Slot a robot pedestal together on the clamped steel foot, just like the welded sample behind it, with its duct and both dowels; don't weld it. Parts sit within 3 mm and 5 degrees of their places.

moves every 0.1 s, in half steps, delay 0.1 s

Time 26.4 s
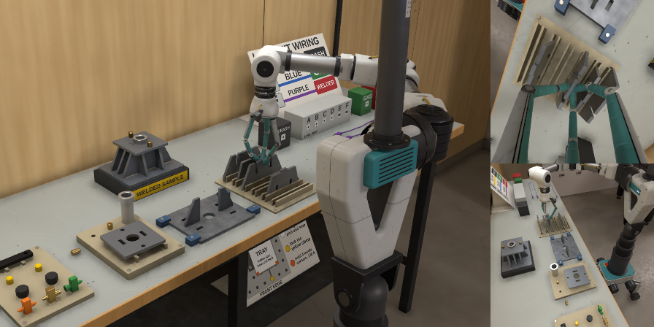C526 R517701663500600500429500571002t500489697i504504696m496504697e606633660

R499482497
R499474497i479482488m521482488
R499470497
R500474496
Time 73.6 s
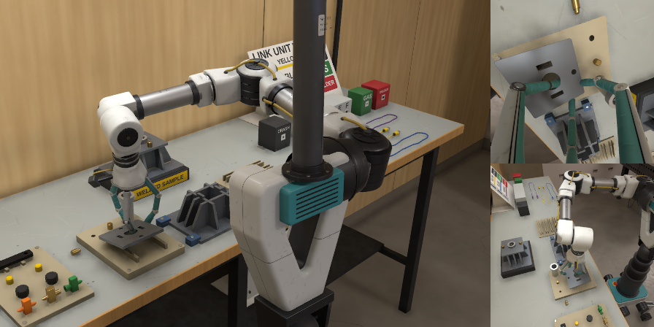C526 R437707580501598522505478597041t500472698i522512698m476513698e510623611

R504502496500500500500
R506506496502500501500
R509508496504500500500i475481489m527477488
R509508496
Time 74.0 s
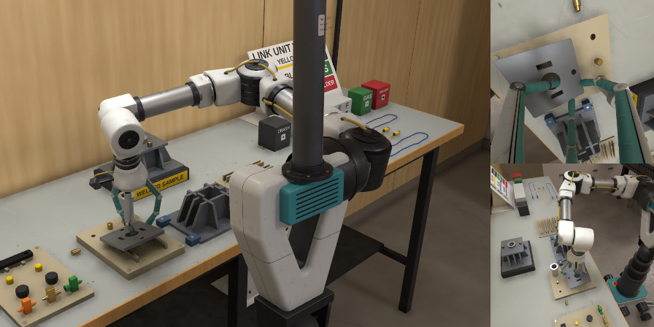C526 R437708580501597523505477597041t500472698i522512698m475512698e510623611

R509508496503500499500t500523493i479483491m523478490e500500500
R506504496t500519495i484486493m518481492e500500500
R504504497502500501500t500514497i489490496m513487496e502498501
Rt500505499i497497499m505496499
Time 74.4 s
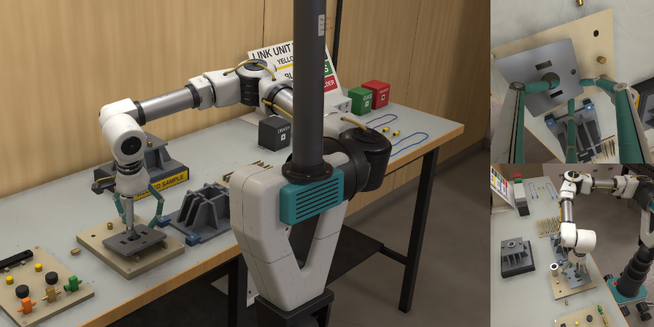C526 R438710580502597525505475597042t500471698i522511698m475511698e510623610

Rt500500499i501501500m500501500
Ri502501500m500502499
Rt500500499i503502500m499501499
Rt500499500i503502501m499501500
Rt500499500i504502501m498501500
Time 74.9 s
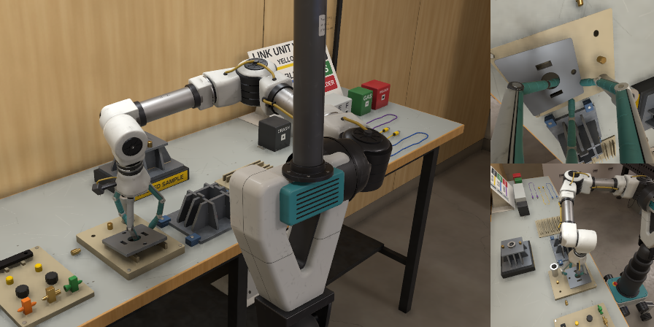C526 R438710580501597525505475597046t500468698i523512698m473514698e510623610

hold
Rt500498500i504501500m497502500
Rt500493501i508504501m495504501
Rt500494501i506504501
